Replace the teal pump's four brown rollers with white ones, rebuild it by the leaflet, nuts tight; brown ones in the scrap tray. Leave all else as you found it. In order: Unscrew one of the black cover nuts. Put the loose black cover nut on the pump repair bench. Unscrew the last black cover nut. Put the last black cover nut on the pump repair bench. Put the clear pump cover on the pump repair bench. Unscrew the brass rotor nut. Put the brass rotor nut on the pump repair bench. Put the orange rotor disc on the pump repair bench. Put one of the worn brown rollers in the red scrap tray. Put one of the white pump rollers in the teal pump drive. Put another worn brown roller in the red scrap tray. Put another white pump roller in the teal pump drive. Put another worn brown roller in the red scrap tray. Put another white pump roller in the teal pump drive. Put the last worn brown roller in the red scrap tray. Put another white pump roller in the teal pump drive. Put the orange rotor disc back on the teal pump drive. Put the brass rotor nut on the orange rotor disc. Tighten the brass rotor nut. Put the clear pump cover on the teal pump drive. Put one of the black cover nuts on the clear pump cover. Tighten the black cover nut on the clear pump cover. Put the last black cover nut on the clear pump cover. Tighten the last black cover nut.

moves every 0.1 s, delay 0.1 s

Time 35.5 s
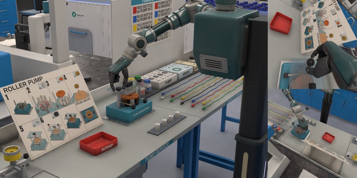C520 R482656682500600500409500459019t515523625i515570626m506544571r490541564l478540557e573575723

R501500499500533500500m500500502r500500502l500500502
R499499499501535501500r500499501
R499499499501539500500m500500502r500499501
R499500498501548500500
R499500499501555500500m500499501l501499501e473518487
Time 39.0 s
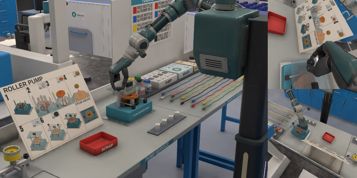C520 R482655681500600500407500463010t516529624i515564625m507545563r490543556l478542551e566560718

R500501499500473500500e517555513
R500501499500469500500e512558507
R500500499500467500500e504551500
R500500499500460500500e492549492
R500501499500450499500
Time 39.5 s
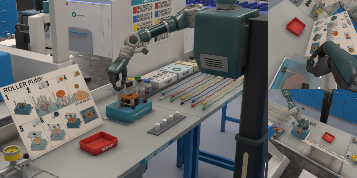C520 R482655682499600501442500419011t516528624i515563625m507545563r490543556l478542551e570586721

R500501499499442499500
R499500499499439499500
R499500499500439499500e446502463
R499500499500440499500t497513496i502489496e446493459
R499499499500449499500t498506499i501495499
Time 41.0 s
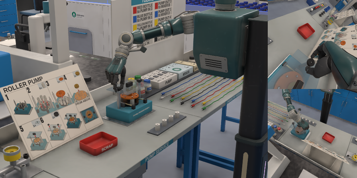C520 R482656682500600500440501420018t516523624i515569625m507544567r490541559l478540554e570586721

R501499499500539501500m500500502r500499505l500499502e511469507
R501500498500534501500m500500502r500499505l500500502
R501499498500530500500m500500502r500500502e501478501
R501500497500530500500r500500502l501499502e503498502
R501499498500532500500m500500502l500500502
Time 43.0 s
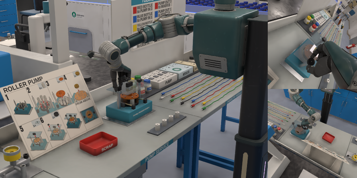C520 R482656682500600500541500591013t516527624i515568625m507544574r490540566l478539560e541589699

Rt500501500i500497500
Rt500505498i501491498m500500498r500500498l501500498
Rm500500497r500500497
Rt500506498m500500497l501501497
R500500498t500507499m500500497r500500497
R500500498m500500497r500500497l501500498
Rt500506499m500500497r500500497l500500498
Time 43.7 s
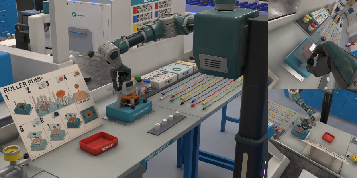C520 R482656682499600500542500591011t516529624i516566625m507544571r490540562l479540556e541589699

Rm500500497r500500497l500500498
hold
Rm500500497r500501498l500501498
R501500499500495500500
R500500499500475500500
R500500499500454500500m500501499r499501499e518484521
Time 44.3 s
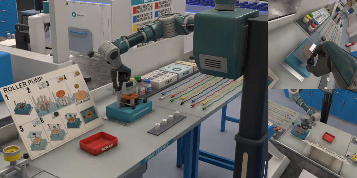C520 R482656682499600500537501593010t516530624i516566625m507544566r490541558l479541553e542588701

R501500499500442499500
R501500499500440499500e531479529
R501501499500441500500t500507498i501492498m500500499r500501499l500501499
R500501499499441500500t500509498i501491498e538481528
R500501499499440500500t500511497i501489498m500500499r500501498
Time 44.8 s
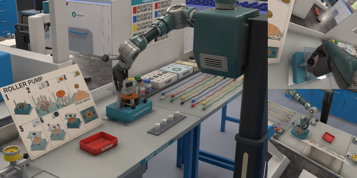C520 R482656682500600500443500582011t516529624i515565625m507545564r490542557l478541552e557578715

R500500499499441500500t500512497i502488497m500500499l500500499
R501501499499444500500t500514496i502487496e531484515
R501502499499448500500t500515496i502486496
R500501499499458500500e505471500
R500500499499470500500t500514496
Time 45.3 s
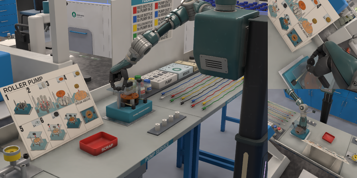C520 R482656681500600501400500500010t516530624i515565625m507545563r490543556l478542551e569568721

R500500499499478500500e490474492
R500501500499480500500e491483493
R499501500500481500500e497496498
R499501499500481500500
R499501498500477500500e515540512
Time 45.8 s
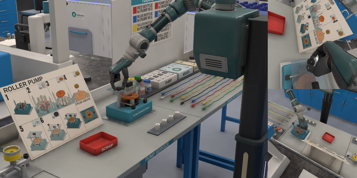C520 R482656682500600500406500465010t517530624i515564625m507545563r490543556l478542551e566561718

R500501498500472500500e517556513
R500501499499469500500e513557507
R500501499499467499500e503552499
R500501499500458499500e488549490
R500501499500448499500
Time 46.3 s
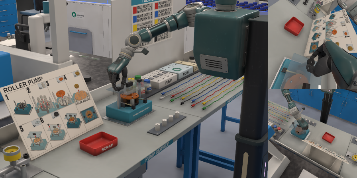C520 R482655682500600500437500422010t516529624i515564625m507545563r490543556l478542551e570587721

R500501498499441499500
R500501498499440499500e448509468
R500500498499439499500
R500500498500442499500t498515495e449494461
R500498498500460499500
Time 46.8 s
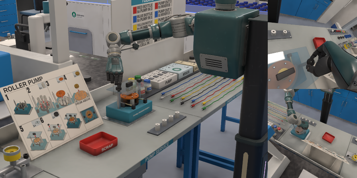C520 R482656682499600500521500402010t517529624i515564625m507545563r490543556l478542551e553592710

R500497498501482499500
hold
hold
hold
hold
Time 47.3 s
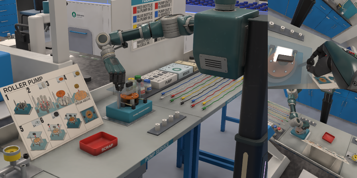C520 R482655682499600500554500416010t516529624i515564625m507545563r490543556l478542551e544590703

R500490498500500499500
R500483498500501499500
R501482497500504499500
R503488496501508499500
R504494494501515499500t501512497i502488497e512495511
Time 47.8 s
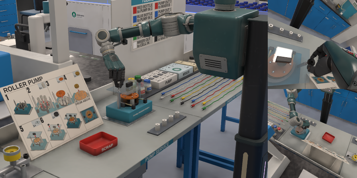C520 R482651681500600500553500415010t514530624i515565625m507545563r490543556l478542551e545588704

R506497492500522500500t501507498i501493498m500500499
R508500490500530500500t501505499i501494499m499500500
R510501488500536500500t501507499i501493498
R510502487500539500500t502509498i502491497e540500525
R510503486500541501500t502511497i502489497e539496523
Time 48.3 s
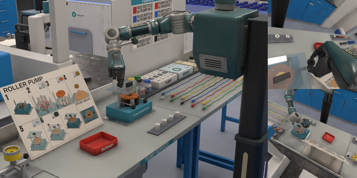C520 R485650678501600500507500400011t514529624i515565625m506545563r490543556l478542551e560587716

R510503486501541501500t502513497i501488497
R510503486500541501500t502514496i501487496m501500500
R509503487500540501500t503515496i502486496
R509504488500539500500e519477509
R508503488501536500500t502514496e509469505
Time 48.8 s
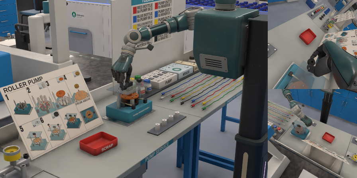C520 R490651672500600500442501419010t515530624i515565625m507545563r490543556l478542551e575581723

R508502488500533500500e506478503
R508503488500531500500
R509503488500532500500
R508503488501535500500
R508504488501538501500e508552498
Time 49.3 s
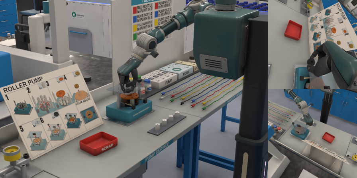C520 R494653667501600500410501457009t515530624i516565625m507545563r490543556l478542551e577576724

R507504488501540501500
R509506489501541501500
R508504487501540501500
R508506487501537500500e474524484
R507506489501533500500e474520483
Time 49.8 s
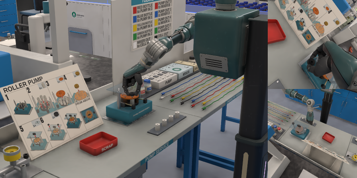C520 R498655662500600499403500523009t515530624i516565625m507545563r490543556l478542551e575596721

R506507492502525500500t503514496e479517485
R504509494501517499500e486514488
R502515497501509499500t503512497i501488497e493512492
R501523498t501507498i500493498e499512495
R501536499t501505499i500495499e503516495
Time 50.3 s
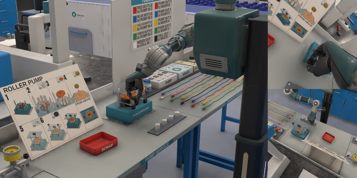C520 R500659659500600500419500558010t516530624i516565625m507545563r490543556l478542551e566604714

R501545499m500500501r500500501e505520494
R501552499l501500501e506523492
R501551498t500507498i501492498e506523491
R501544498t500509497i501491497l501500500e505520491
R501534498t500511497i501489497m500500499r500501499e503515493
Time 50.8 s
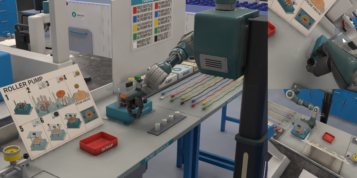C520 R501684659501600500419501559010t516530624i515565625m507545564r490543557l478542552e568616709

R501523499t501512497i502488497l500500499
R501515499t501510497i502490497
R500507499t500505499i501494499
Rm500500501
Rt500507499r500499501l500500501
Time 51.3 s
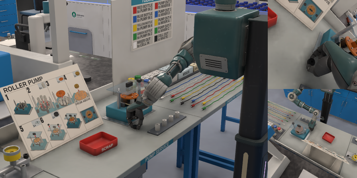C520 R501693659500600500419500559010t516529624i515565625m507545563r490543556l478542551e569619708

Rt501509498i501493498
R501501499t501511497i501491497r499500500
R500500499i501490497m500500499r500501499l501500499
Rt501512497i501489497
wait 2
Rt501508498i501493498
Rt500502500i500498500
Rt500499500i500501500
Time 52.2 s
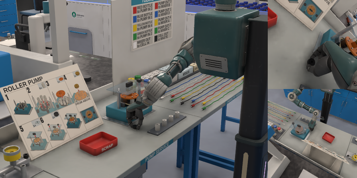C520 R501693659500600500419500559010t516529624i515565625m507545563r490543556l478542551e569619708

Rt500498500i500501500
Rt500498500i500502500
Rt500498500i500502500
Rt500497500i500504500
Ri500505500
hold
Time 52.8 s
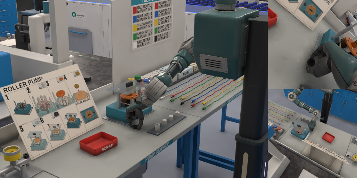C520 R501693659500600500419500559017t516525624i515569625m507545563r490543556l478542551e569619708

Ri500503500
R500497499
R500489499
R500478499t500499500i500499500m500499503r500499502l500499501
R500465499t500498500m500499506r500496504l500499503e498484509
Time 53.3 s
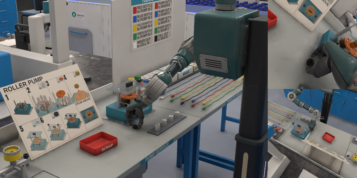C520 R501689659500600500419500559019t516524624i515572625m507544563r490543556l478541551e569618709

R500454499r500499505l501498506e496478511
R500446499m499500506r500499503l500500504e495475511
R499445498m499500506r500500502l500499502e495475510
R499452498r500500502l500500502e495478508
R500462500500501500500r500500502e497482506
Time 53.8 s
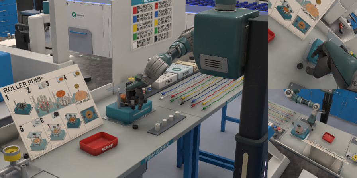C520 R500664659500600500419500559020t515523624i515571625m506543573r490541562l478540556e566606714

R501473504500504500500r500500502
R501479511500509500500m500500501r500500502l500500502
R502485522500517499500r500500502
R503487535501526499500r500500502
R504489546501533500500e509497505
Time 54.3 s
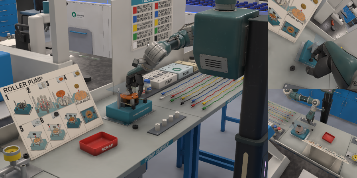C520 R501654665500600500430501571020t515523624i515571625m506543574r490541565l478540559e567603715

R505491552501538500500l501499501e510496506
R506492554501540500500e506485508
R506493554501541500500e501472509
R505493555501541500500e500464510
R505493553501539500500e499466507
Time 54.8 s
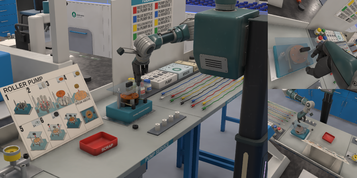C520 R503650692500600499489501599020t515523624i515571625m506543574r490541566l479539560e570597719

R505495547501535500500e498473504
R505497539501529500500e497477502
R503501527501521499500e497482501
R502502517501513499500e497487500
R501502507501506500500e496493499
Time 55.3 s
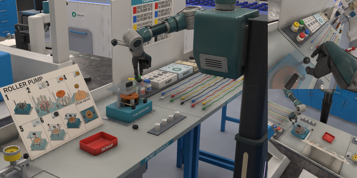C520 R505650713501600500540500591020t515523624i515571625m506543574r490541566l479539560e569583721

Re500499500
R500499498500500500500
hold
R500500499
R500504500
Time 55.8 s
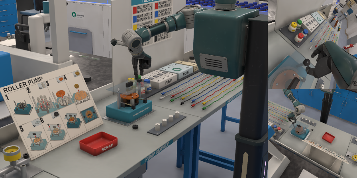C520 R505650714501600500542500591020t515523624i515571625m506543574r490541566l479539560e569582721

R500509500
R500514500
R500515499
R500510499
R500504498
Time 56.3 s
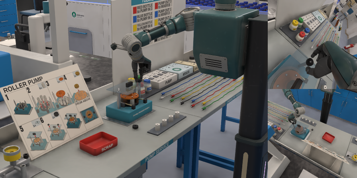C520 R505656714501600500542500591020t515523624i515571625m506543574r490541566l479539560e568585720

hold
Rt500501500
Rt500505500i500496500
hold
Rt500504500
Rt500504500i500496500
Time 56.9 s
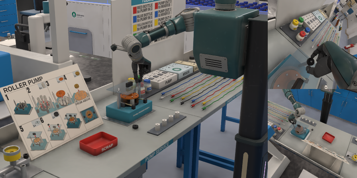C520 R505656714501600500542500591015t516526624i515569625m506543574r490541566l479539560e568585720

Ri500496500
Rt499503500i500496500
Rt500503499i501496499l500500499
Rt500509497i501491497m500500498r500500498l500500498
Rt501515495i502485495m500500497r500500497l501500497
Rt501514496m500500497
Rm500500497r500500497l501500497
